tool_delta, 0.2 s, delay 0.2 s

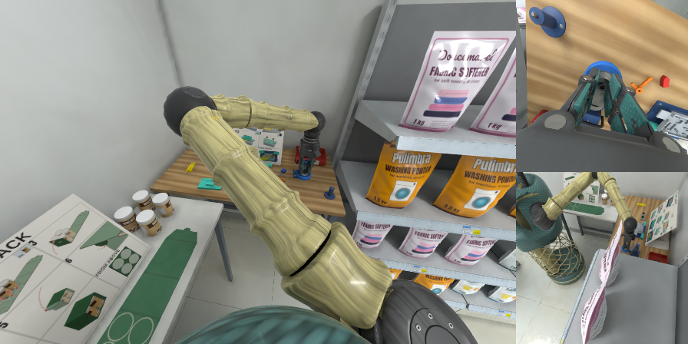R 227 499 665, 1 100 -1, -99 1 12, 20. Base. Head -30 38. Camera 601, 0 62 79, 100 0 0

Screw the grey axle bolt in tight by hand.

R500501499500499401500 E500500
